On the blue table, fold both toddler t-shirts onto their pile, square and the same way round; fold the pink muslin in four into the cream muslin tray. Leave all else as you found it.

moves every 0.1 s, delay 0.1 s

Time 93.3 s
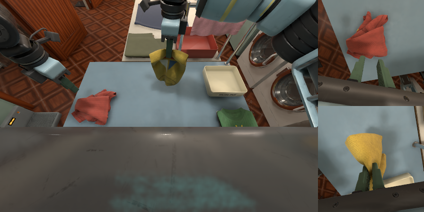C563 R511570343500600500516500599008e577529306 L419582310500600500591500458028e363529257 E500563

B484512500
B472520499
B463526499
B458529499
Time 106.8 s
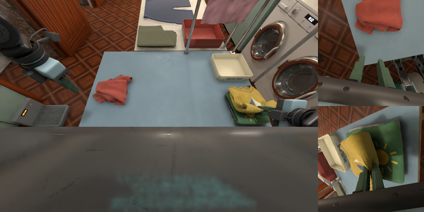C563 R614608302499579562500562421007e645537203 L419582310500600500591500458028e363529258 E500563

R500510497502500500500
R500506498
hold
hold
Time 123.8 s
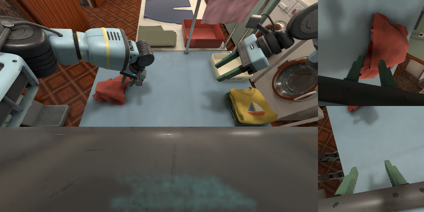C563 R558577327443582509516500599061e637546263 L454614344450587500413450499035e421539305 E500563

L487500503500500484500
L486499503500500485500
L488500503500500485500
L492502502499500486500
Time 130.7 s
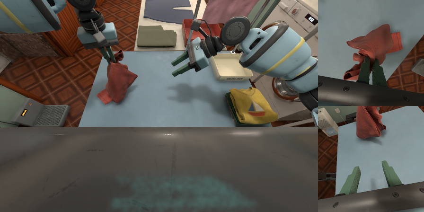C563 R514583337425566501502500600049e614558288 L450579343500600500404500473008e393524292 E500563

R464512511501499503500e473507515
R464513511501499503497e471509513
R465515511500500503500e470512511
R466516512500500504500e470512510
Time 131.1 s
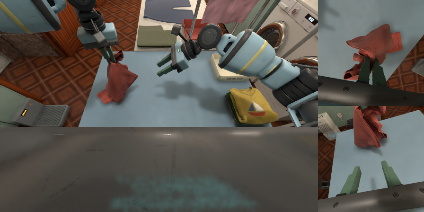C563 R497589342422562500500500600046e598564296 L450579343500600500404500473008e393524292 E500563

R466518512500499504500
R467517512500499503500
R473514509500500502500
R481511506500500502500
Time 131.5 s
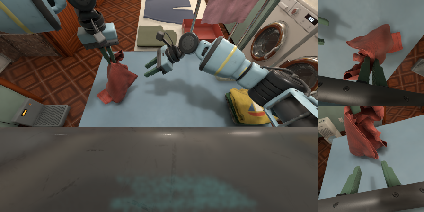C563 R484595347419559499499500600046e587568298 L450579343500600500404500473008e393524292 E500563

R491505504
hold
hold
hold
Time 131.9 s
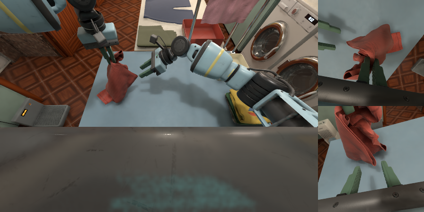C563 R479598349418557499499500600046e582570299 L450579343500600500404500473008e393524292 E500563

hold
hold
R500500500
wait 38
R498501500
R489507500
R479513500
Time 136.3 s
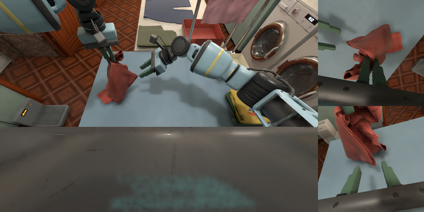C563 R477599349418557499499500600046e580570299 L450579343500600500404500473008e393524292 E500563

R476515500
R479513500
R483511500
R487509500
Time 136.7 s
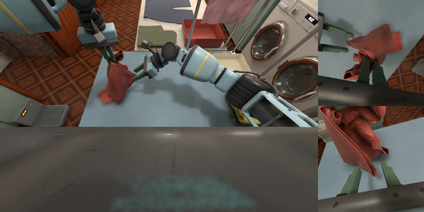C563 R468605349418557499499500600046e572573300 L450579343500600500404500473008e393524292 E500563

R491506500e492499501
R494504500
hold
hold
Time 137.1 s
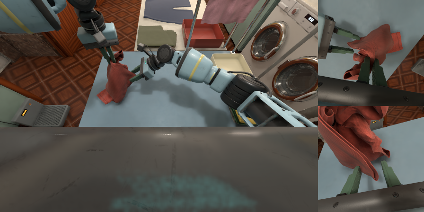C563 R465607349418557499499500600046e569573300 L450579343500600500404500473008e393524292 E500563

R500500500
R500500500500500500494
hold
hold
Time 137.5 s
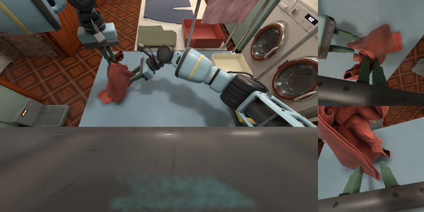C563 R465607349418557499499500600040e569573300 L450579343500600500404500473008e393524292 E500563

hold
R500500500500500500486
hold
hold
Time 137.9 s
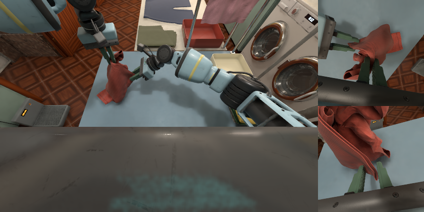C563 R465607349418557499499500600026e569573300 L450579343500600500404500473008e393524292 E500563

hold
R500500500500500500490
R500500500500500500490
R500500500500500500496
hold
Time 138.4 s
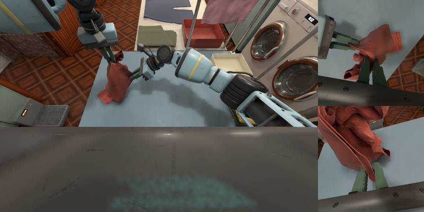C563 R465607349418557499499500600016e569573300 L450579343500600500404500473008e393524292 E500563

hold
hold
R500500500500500500494
R500500500500500500494
R500500500500500500495
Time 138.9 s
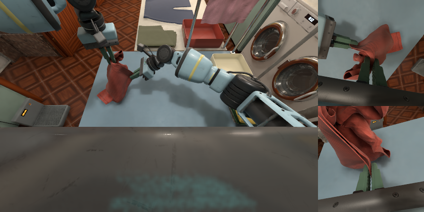C563 R465607349418557499499500600003e569573300 L450579343500600500404500473008e393524292 E500563

hold
hold
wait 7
R508486499500500497500
R516473499500500495500
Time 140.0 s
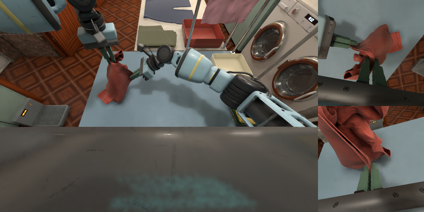C563 R466607349418558499499501600003e570572300 L450579343500600500404500473008e393524292 E500563

R519467499501500494500
R518471498500500494500
R515473499500500494500
R513476499500500494500e509477505
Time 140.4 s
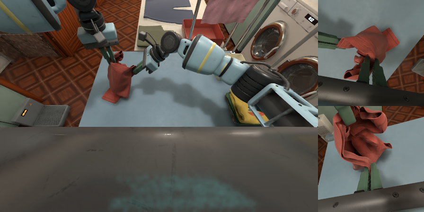C563 R473593348424564499499500600003e577562303 L450579343500600500404500473008e393524292 E500563

R511478499500499494500e506477505
R509480500500499494500 L500500500500500500509
R507484500501500495500 L500500500500499500500
R505486500503500496500 L499499500500498500523
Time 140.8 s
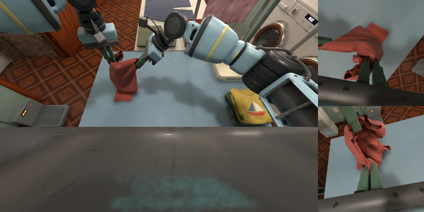C563 R478584348429571499499500600003e579554305 L450579343500600500404500473016e393524292 E500563

R504489500504500496500 L498498500500497500500
R504490500504500496500 L498498500500498500519
R504489500504500496500 L498498500500498500500
R504488501505500496500 L497497500500497500500
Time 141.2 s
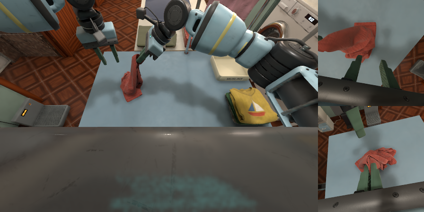C563 R479580348433574503499495600003e580550305 L449579343500600500405500470048e392524292 E500563

R505486501506501496500 L495495500499493499500
R507485500507502495500 L493495499498490498500
R509483500508502494500 L490493499497488498500
R510483501508502494500 L487491498497487498500
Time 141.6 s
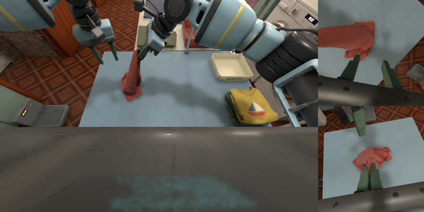C563 R481574348438578510500487599003e581544305 L447577342501600499408501461050e391523291 E500563

R511482501507501494500e508479498 L485489498497487498500
R512481501507501494500 L484488498497488498500
R514479502508502494500 L483487498497488498500
R515480502508502494500 L483487498497488498500e490494491
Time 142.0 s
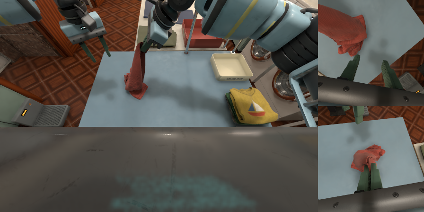C563 R486566348445581520500476597003e584536305 L441572342505600495417502445050e387523288 E500563

R515479501508502494500 L483488498497488498500e491495492
R516478501508502494500 L483489497497488498500e491497492
R516478502508502495500 L485490498497488498500e492498493
R516478502507501495500 L488491499497488498500e494497494
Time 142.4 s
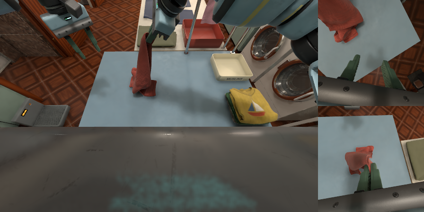C563 R493557349454583532501464593003e588528303 L434567341510599492428501430050e383521284 E500563

R516479501507501494500 L492494499497488499500
R516478501508502494500 L495497499498488498500
R515479501507503494500 L497499499497488496500
R516478501506504494500 L499499500497489493500
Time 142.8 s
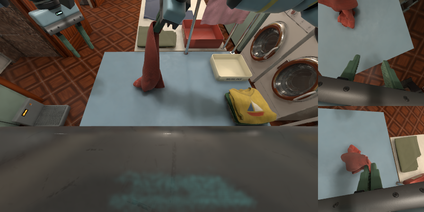C563 R500547350462582543499453588003e591520301 L430566340515598490444501417050e381522282 E500563

R516478502506504494500 L501499501497490492500
R517478502506504494500 L501500501497491492500
R517477501506505494500 L502501501497491492500
R517477501506505494500 L502500501498490492500
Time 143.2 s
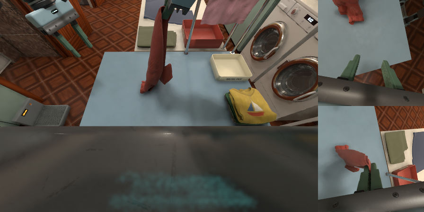C563 R508538350472581552500446584003e593513298 L430565341528595489457502410050e378524280 E500563

R517477501506504494500 L503500501498490492500
R518477501505504494500 L504500501497490492500
R519477501506505494500 L505500502497490492500
R519476502506505494500 L506500502497490492500
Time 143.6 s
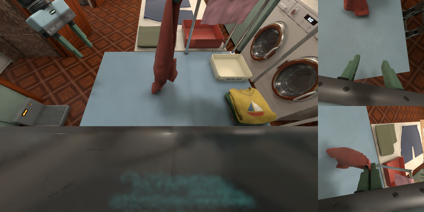C563 R514529351482578559500440580003e594509296 L431565341539592490469503405050e377526279 E500563

R519476502506504494500 L507500502497491492500e496501496
R520476501506504494500e504484489 L508500502497491492500
R520476501506504494500 L510500503497490492500
R519474500505504495500 L511498503498491492500
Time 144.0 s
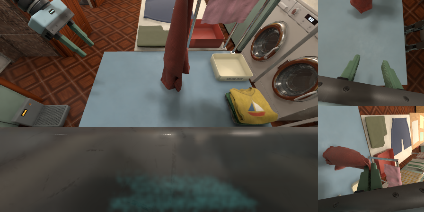C563 R524517351494573568500432573003e596500290 L435564342552585493485501401050e375527276 E500563

R512486501503503497500 L507500501498494495500
hold
hold
hold
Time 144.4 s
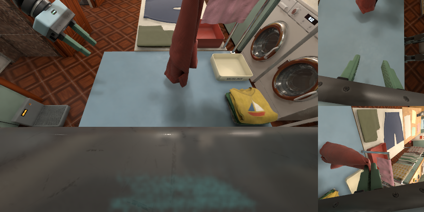C563 R528512351499571571499429571003e597498289 L437564342557582496493500400050e374528276 E500563

L500500500
hold
R500500500
hold
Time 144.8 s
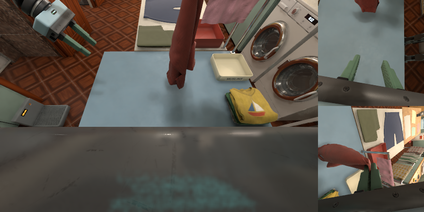C563 R528512351499571571499429571003e597498289 L437564342557582496493500400050e374528276 E500563

hold
hold
hold
hold
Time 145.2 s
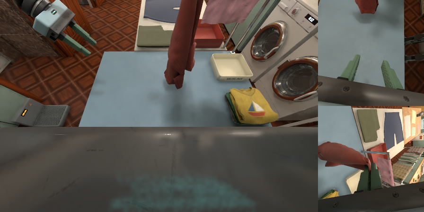C563 R528512351499571571499429571003e597498289 L437564342557582496493500400050e374528276 E500563

hold
hold
hold
hold
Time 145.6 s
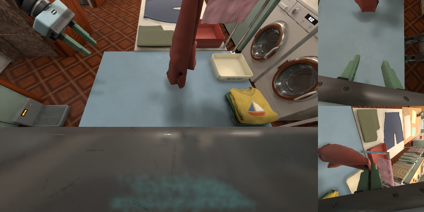C563 R528512351499571571499429571003e597498289 L437564342557582496493500400050e374528276 E500563

hold
hold
hold
hold
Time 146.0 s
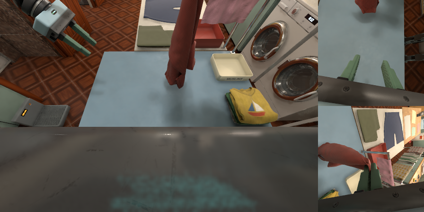C563 R528512351499571571499429571003e597498289 L437564342557582496493500400050e374528276 E500563

hold
hold
hold
hold
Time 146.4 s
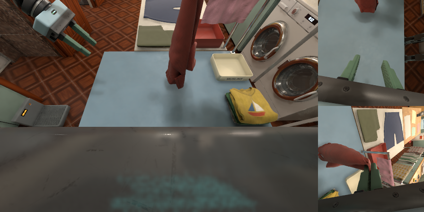C563 R528512351499571571499429571003e597498289 L437564342557582496493500400050e374528276 E500563

hold
hold
hold
hold
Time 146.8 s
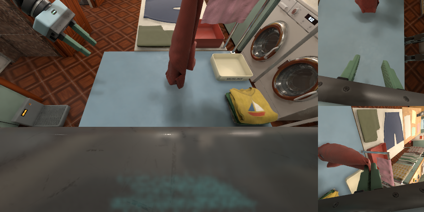C563 R528512351499571571499429571003e597498289 L437564342557582496493500400050e374528276 E500563

hold
hold
hold
hold
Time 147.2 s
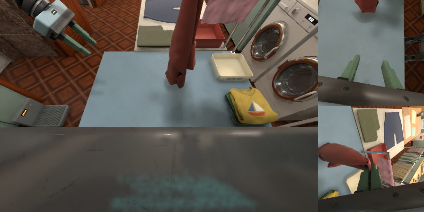C563 R528512351499571571499429571003e597498289 L437564342557582496493500400050e374528276 E500563

hold
hold
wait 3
R500500499500497500500 L502500500500501499500
R499500498500494500500 L503499500
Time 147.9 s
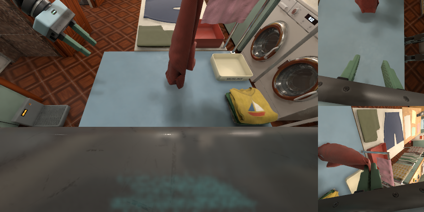C563 R528512351499571571499429571003e597499289 L437564342557582495492500400050e374528276 E500563

R498500496500491500500 L505498500500502498500
R498500495500489500500 L507498500500503497500
R498501495500487500500 L507498500499503497500
R498501495500487500500 L507498500499503497500
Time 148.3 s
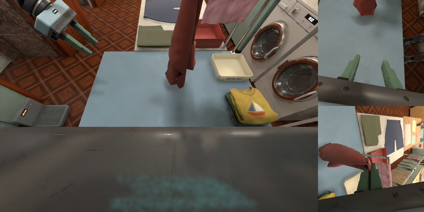C563 R527512350491571570491429570003e600500289 L439563342559580494490500401050e375528277 E500563

R497501495500487500500 L508497500499504496500
R497501495500487500500 L507498500499504496500
R498501495500487500500 L507498500500503497500
R497500495500486501500e510505496 L507498500500503497500
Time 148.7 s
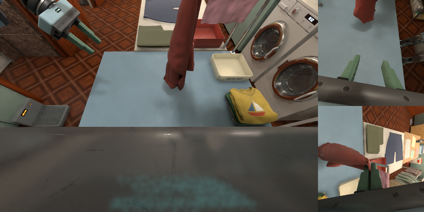C563 R526512347476571566476429566003e606505288 L443562342564576489484499401050e377530279 E500563

R497500495500486501500e509506497 L508497500499503497500
R498500495500487500500 L508497500499503497500
R498501495500487500500 L507497500499503497500
R498501495500487500500 L507498500499503497500
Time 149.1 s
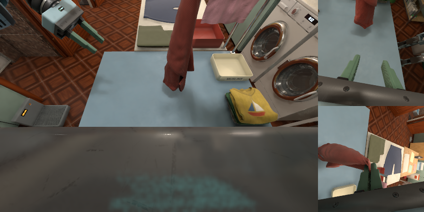C563 R525512345463571560463429560003e609508287 L446561342566574486479499402050e379530282 E500563

R497501495500487500500 L508498500500503497500
R498500495500487500500 L508498500500503497500
R498500495500487500500 L507498500499503497500
R497501495500487500500 L508498500499503496500
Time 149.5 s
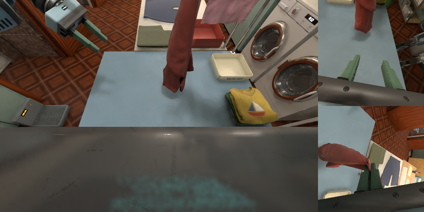C563 R524512343452571552452429552003e612512287 L449560343569570482475500403050e381531284 E500563

R497501495499487500500 L508497500499504496500
R498501495499487500500 L507497500499503497500
R498500495500487500500 L508497500499503497500
R497501495500487500500e501504501 L509498500499503497500e506498505
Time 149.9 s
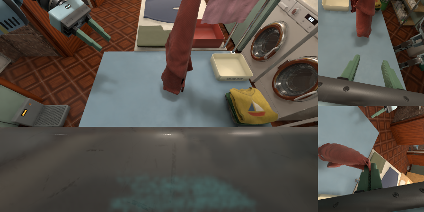C563 R523513341443571542443429542003e612515288 L453559343571567478470500405050e383532286 E500563

R497500495500487501500 L508498500499503498500
R498500495500487501500 L508497499499503498500
R498501495500487500500 L508498499499503497500
R497501495500487500500 L508498499499503497500
